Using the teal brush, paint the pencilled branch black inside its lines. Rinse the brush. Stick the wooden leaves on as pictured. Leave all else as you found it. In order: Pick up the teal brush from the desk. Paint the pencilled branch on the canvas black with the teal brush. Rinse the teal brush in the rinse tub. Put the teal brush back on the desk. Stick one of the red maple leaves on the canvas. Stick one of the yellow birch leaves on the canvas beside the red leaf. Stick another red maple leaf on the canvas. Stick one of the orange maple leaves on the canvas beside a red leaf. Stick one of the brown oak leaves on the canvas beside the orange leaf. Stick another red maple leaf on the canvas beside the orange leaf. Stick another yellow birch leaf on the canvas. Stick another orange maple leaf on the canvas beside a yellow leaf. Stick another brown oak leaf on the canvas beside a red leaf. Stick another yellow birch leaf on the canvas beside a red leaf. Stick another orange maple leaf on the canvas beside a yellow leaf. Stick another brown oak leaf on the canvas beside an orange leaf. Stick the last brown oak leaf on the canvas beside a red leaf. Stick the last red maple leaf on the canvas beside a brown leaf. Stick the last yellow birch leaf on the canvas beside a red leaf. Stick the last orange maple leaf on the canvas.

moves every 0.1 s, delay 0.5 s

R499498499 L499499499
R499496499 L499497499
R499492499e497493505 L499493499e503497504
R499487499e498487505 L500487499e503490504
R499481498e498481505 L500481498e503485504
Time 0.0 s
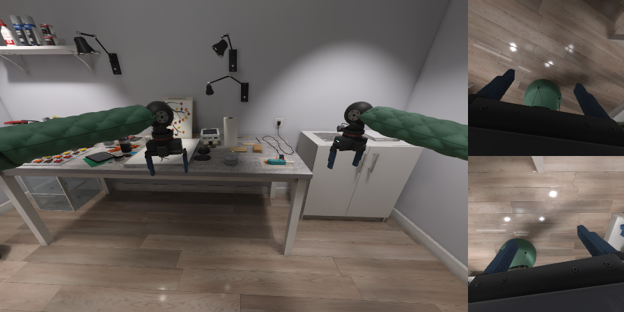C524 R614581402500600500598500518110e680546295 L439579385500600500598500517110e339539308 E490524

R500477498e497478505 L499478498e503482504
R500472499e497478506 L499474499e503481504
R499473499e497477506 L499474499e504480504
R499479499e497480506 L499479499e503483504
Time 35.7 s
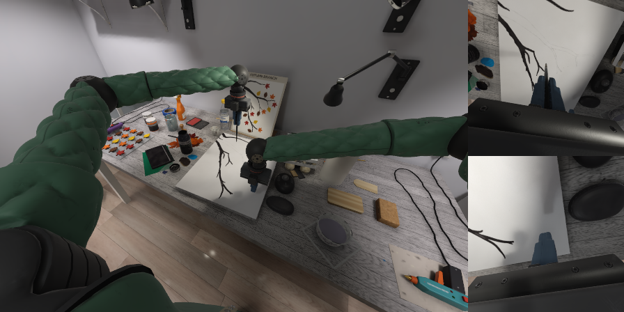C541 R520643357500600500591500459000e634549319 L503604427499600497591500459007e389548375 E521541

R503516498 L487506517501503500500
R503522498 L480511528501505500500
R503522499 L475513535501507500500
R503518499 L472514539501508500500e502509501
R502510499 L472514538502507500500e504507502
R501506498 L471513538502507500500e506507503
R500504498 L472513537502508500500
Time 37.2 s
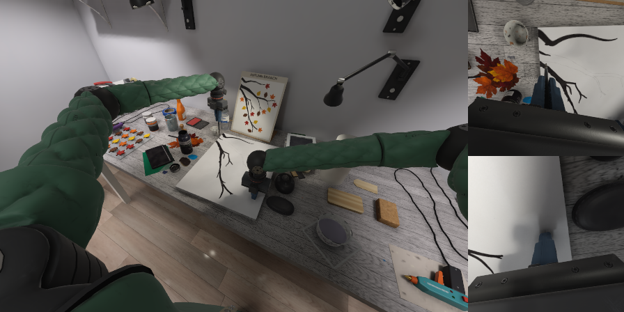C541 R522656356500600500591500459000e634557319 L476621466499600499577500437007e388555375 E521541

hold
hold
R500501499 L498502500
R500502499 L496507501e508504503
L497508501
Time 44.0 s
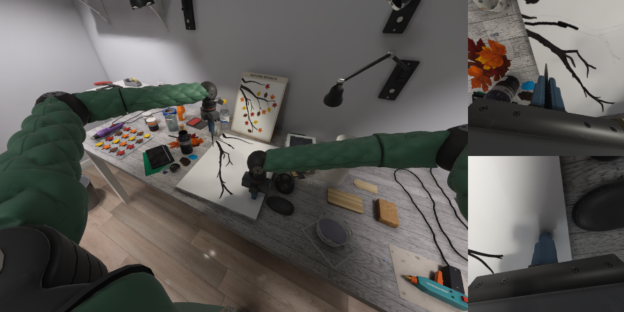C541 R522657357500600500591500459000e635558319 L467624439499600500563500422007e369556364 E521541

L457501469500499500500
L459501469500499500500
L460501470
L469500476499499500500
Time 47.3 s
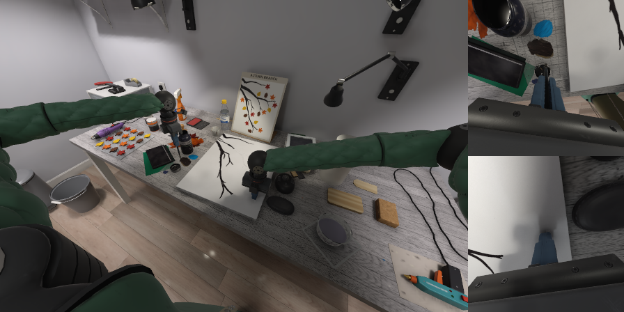C541 R522657357499600500591501459000e635557320 L431623414499600499566500425007e336555332 E521541

Re497505502 L542498527
L542498527501499500500
L542498527501499500500
L541498527
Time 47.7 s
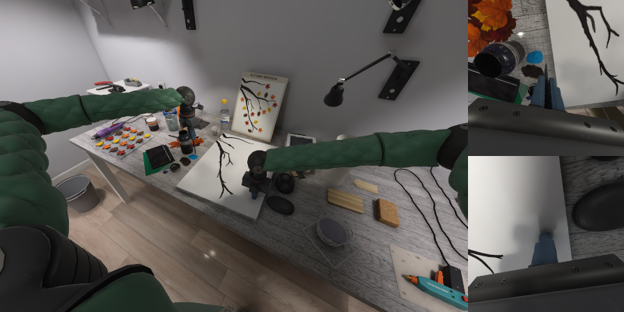C541 R522657357500600500591500459000e635557319 L449623426499600499568500426007e350556349 E521541

L542498528501499500500e549502528
L542498527
L539498525501499500500
L528504518
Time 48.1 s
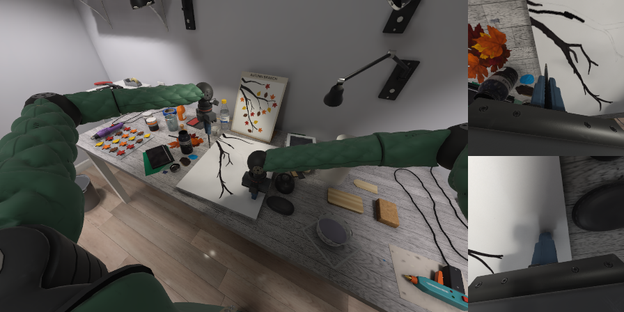C541 R522657357500600500591500459000e634557319 L467623439499600499569500427007e367555363 E521541

L517508510
L507506503
hold
hold
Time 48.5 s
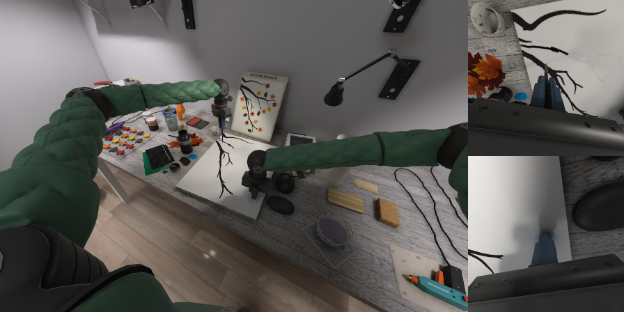C541 R522656357500600500591500459000e634556319 L483623450499600499570500428007e386555374 E521541

hold
L497503497
L494507496
L495508496
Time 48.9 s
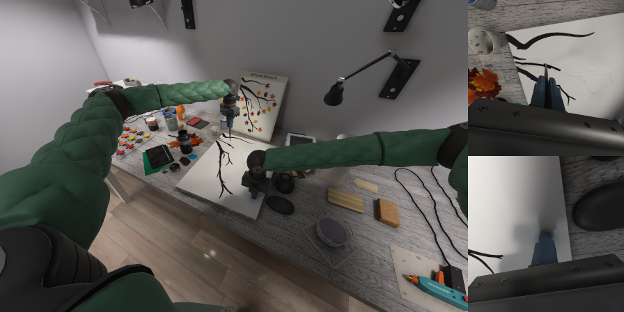C541 R521656356500600500591500459000e634556319 L494626457499600500570500429007e395557378 E521541

L498506498
L500502499
hold
L498500501500499500500e508502503
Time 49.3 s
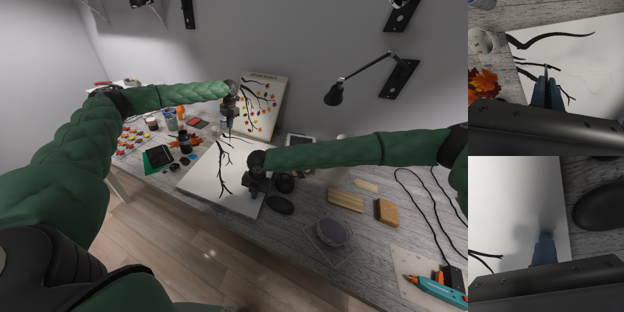C541 R521656357500600500591500459000e634556319 L493626456499600500570501429007e394558378 E521541

L495500504500498500500e509501504
L492500507500496501500
L490500508501495501500
L489500509501494501500
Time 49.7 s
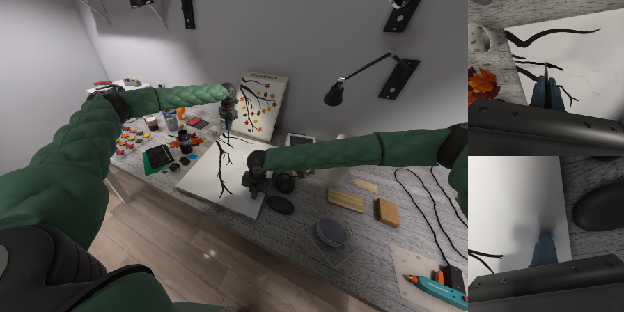C541 R522656357500600500591500459000e634556319 L492629456499600500570500429007e393559377 E521541

L489500509501494501500
L489500508501494501500
L488500508501493501500
L488500507501495501500
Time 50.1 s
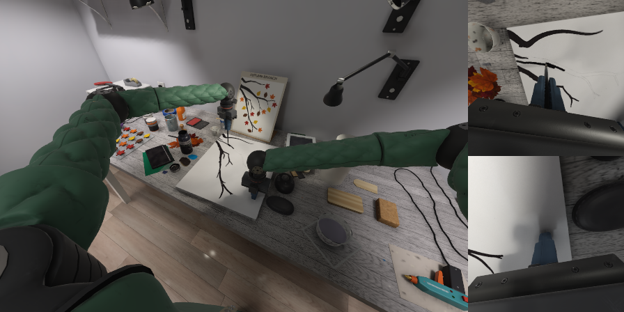C541 R522656357500600500591500459000e634557320 L490630458500600498572499431007e393559377 E521541

L487500507
L487500507501501502500
L487500508501503502500
L488500508501505501500e507502503
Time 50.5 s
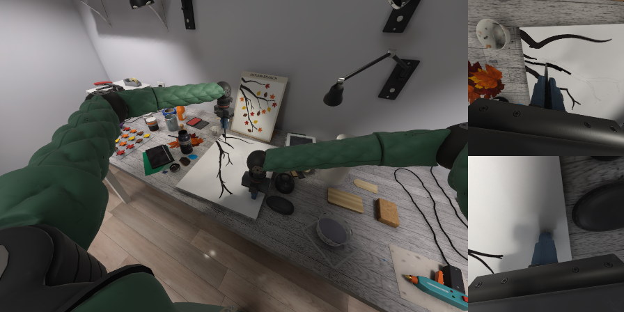C541 R522656357500600500591500459000e634557319 L485630462500600499578499438007e392559377 E521541

L488500508501505501500e507501503
L489500508e508502503
L491500507
L494500503
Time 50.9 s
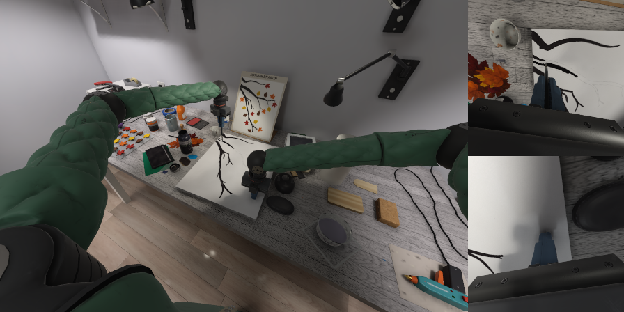C541 R522656357500600500591500459000e634557319 L480630465500600499580499440007e391559376 E521541

L497499500
L500497501
L502495502
L502497501
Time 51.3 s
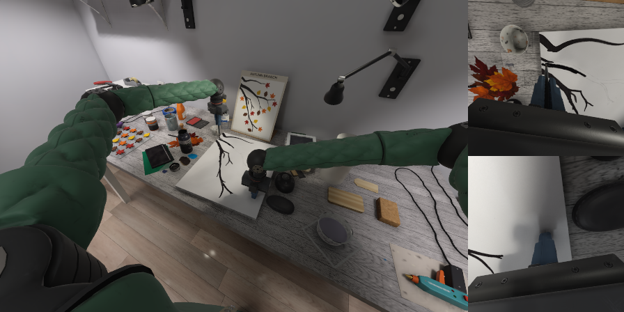C541 R522655357500600500591500459000e634556319 L476629469500600499577499436007e390558376 E521541

L501501500
hold
L501500498
L503500497
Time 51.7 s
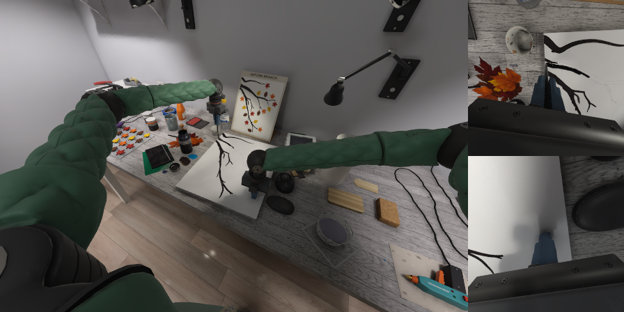C541 R522656357500600500591500459000e634556319 L474629471499600499577500436007e391558376 E521541

L506500495
L509500492499499499500
L511500490499498499500
L512500489499497499500
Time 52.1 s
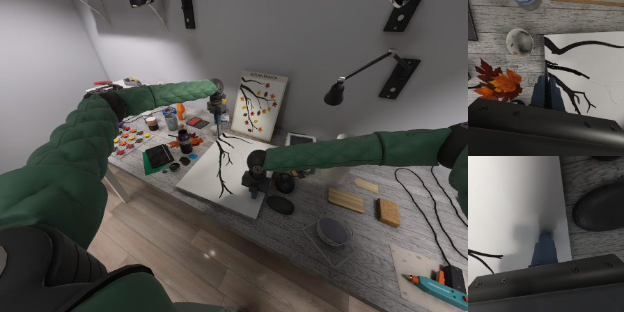C541 R522656357500600500591500459000e634556319 L475629471499600499577500436007e392558376 E521541

L513500489499495499500
L512500490499496499500
L513500490500498499500
L513500489500501499500e510501504
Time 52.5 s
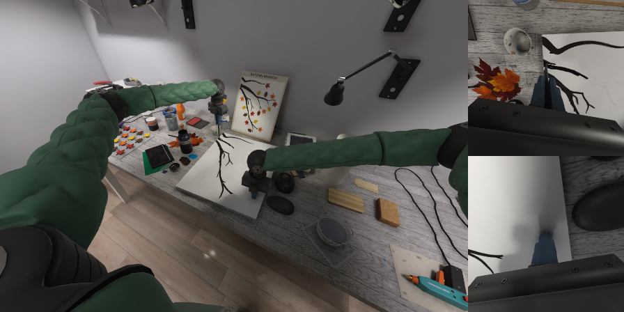C541 R522656357500600500591500459000e634556319 L477629470498600500577501436007e392558376 E521541

L513500490499503499500e511502504
L513500490499505499500
L512500490499506500500
L510500490499504500500
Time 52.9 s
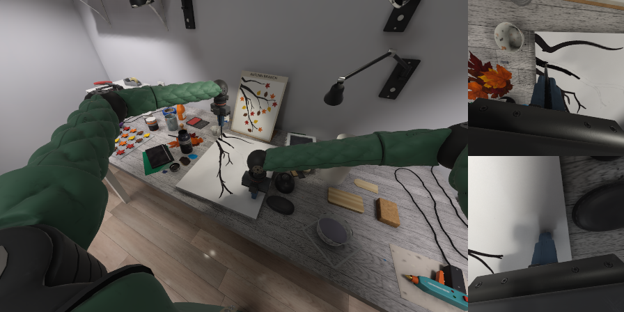C541 R522656357500600500591500459000e634556319 L481629466499600500581501441007e392558377 E521541

L509500491499503499500
L506500494
L503500496
hold
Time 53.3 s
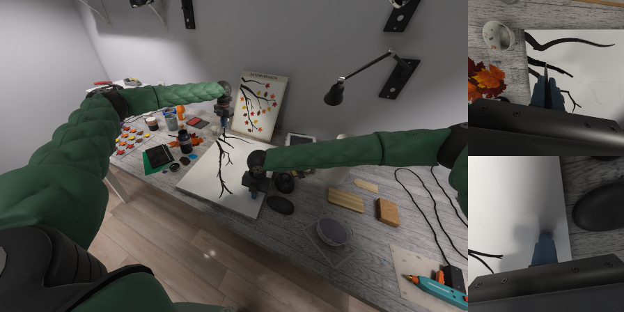C541 R522656357500600500591500459000e634556319 L486629463499600500578501438007e393558377 E521541

hold
L499488497
L496478495
L482477485
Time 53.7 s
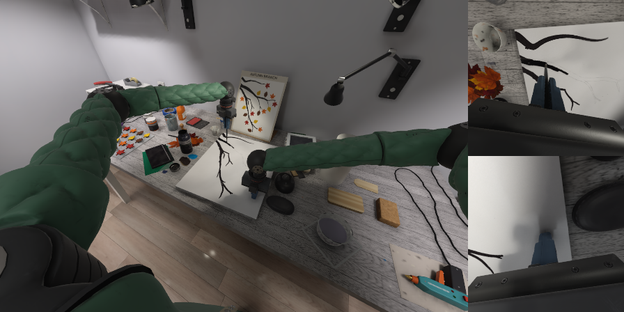C541 R522656357500600500591500459000e634556319 L489629460499600500575501434007e394558377 E521541

L468486474e469494486
L460493469
L458497466
L459501466
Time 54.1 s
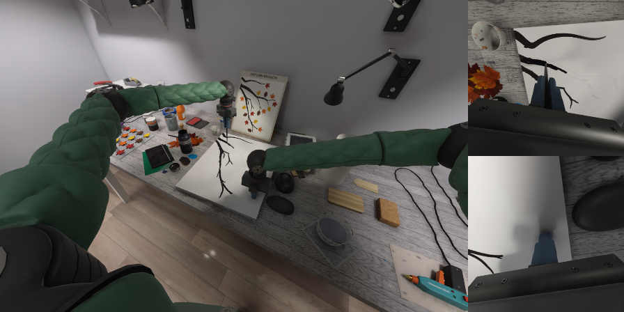C541 R522656356500600500591500459000e634556319 L489626459499600499575500434007e394558377 E521541

L458501466e464502476
L459501467e464499474
L458501466
L458502466500501500500
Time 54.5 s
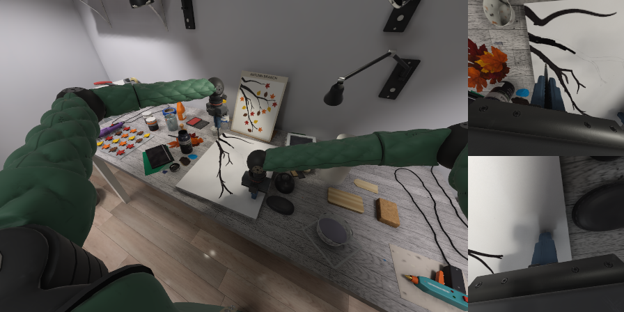C541 R522656357500600500591500459000e634556319 L475622448500600500575500434007e379554370 E521541

L458501466
L458502466
L459501467e471499467
L458501467
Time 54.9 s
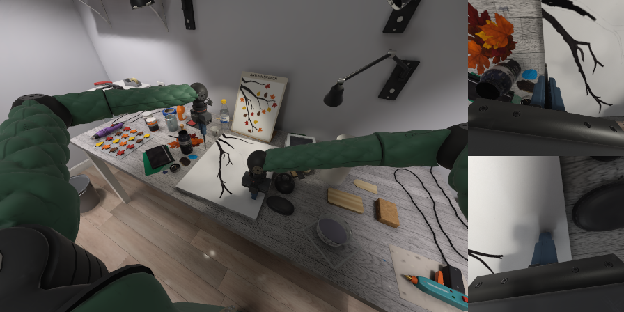C541 R522656357500600500591500459000e634556319 L456623434499600500575500434007e360554358 E521541

L460501468
L469501474
L478500481
L490499490
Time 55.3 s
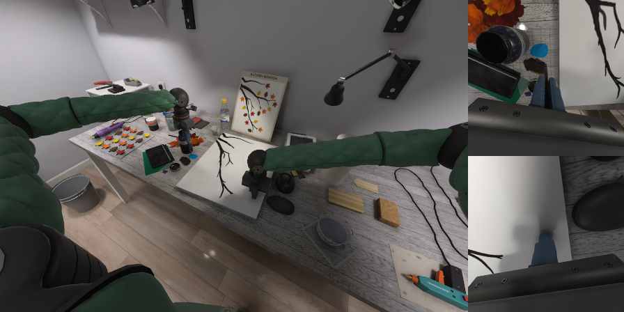C541 R522656357500600500591500459000e635556319 L438624420500600500574500433007e343556342 E521541

hold
L500498499
hold
hold
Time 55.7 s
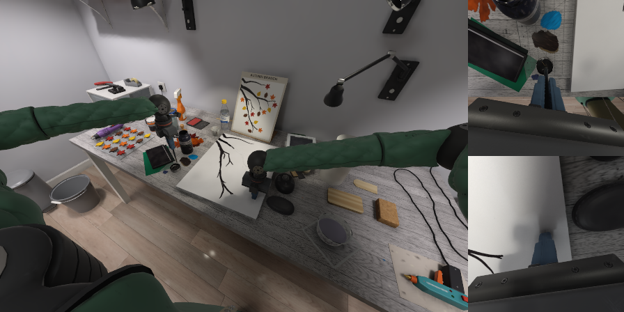C541 R522657357500600500591500459000e635557320 L422626408500600500575500433007e330556325 E521541

hold
L501505499
L501512499
L501515499500501500500
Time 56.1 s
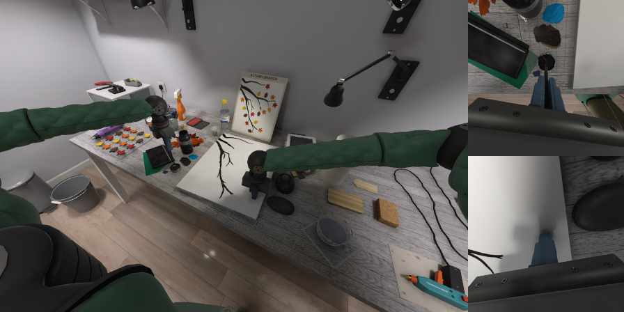C541 R522657357500600500591500459000e635557320 L421626407499600500574500433007e328556322 E521541

L500513499
L500507499
L500499499
L501488499
